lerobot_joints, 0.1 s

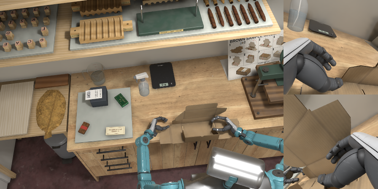R joints 57 48 -96 89 60 33 83, 491 -93 80, 3 100 -9, 99 -2 13, 38, tips 15 20 125, 21 73 125, 4 73 125. L joints 18 24 -5 85 77 -46 16, 553 196 45, 16 -89 -44, -99 -17 -1, 30, tips 15 -24 124, 21 -70 126, 5 -70 126. Torso joints 379. Base. Camera -240 290 1676, 54 2 -84, -8 -99 -8
{"right_j1.pos": 57.0, "right_j2.pos": 48.2, "right_j3.pos": -96.0, "right_j4.pos": 89.2, "right_j5.pos": 60.1, "right_j6.pos": 32.6, "right_j7.pos": 82.5, "right_grip.pos": 40, "right_thumb_x.pos": 14.7, "right_thumb_y.pos": 19.9, "right_thumb_z.pos": 124.8, "right_index_x.pos": 21.1, "right_index_y.pos": 72.8, "right_index_z.pos": 125.1, "right_middle_x.pos": 4.1, "right_middle_y.pos": 73.4, "right_middle_z.pos": 125.1, "left_j1.pos": 17.9, "left_j2.pos": 23.7, "left_j3.pos": -5.0, "left_j4.pos": 85.4, "left_j5.pos": 77.1, "left_j6.pos": -45.8, "left_j7.pos": 15.9, "left_grip.pos": 32, "left_thumb_x.pos": 15.1, "left_thumb_y.pos": -24.2, "left_thumb_z.pos": 124.5, "left_index_x.pos": 21.2, "left_index_y.pos": -69.7, "left_index_z.pos": 126.0, "left_middle_x.pos": 4.5, "left_middle_y.pos": -69.5, "left_middle_z.pos": 125.8, "t1.pos": 378.7, "forward.pos": 0.0, "left.pos": 0.0, "turn_left.pos": 0.0}

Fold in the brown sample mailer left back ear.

{"right_j1.pos": 56.9, "right_j2.pos": 47.9, "right_j3.pos": -97.2, "right_j4.pos": 88.1, "right_j5.pos": 60.0, "right_j6.pos": 32.0, "right_j7.pos": 84.5, "right_grip.pos": 40, "right_thumb_x.pos": 12.9, "right_thumb_y.pos": 19.6, "right_thumb_z.pos": 124.8, "right_index_x.pos": 21.0, "right_index_y.pos": 72.0, "right_index_z.pos": 125.0, "right_middle_x.pos": 0.2, "right_middle_y.pos": 73.3, "right_middle_z.pos": 125.7, "left_j1.pos": 23.9, "left_j2.pos": 19.2, "left_j3.pos": -5.6, "left_j4.pos": 76.0, "left_j5.pos": 76.8, "left_j6.pos": -42.1, "left_j7.pos": 14.8, "left_grip.pos": 32, "left_thumb_x.pos": 15.1, "left_thumb_y.pos": -24.2, "left_thumb_z.pos": 124.4, "left_index_x.pos": 21.2, "left_index_y.pos": -69.6, "left_index_z.pos": 126.0, "left_middle_x.pos": 4.5, "left_middle_y.pos": -69.5, "left_middle_z.pos": 125.8, "t1.pos": 378.1, "forward.pos": 0.0, "left.pos": 0.2, "turn_left.pos": 0.0}
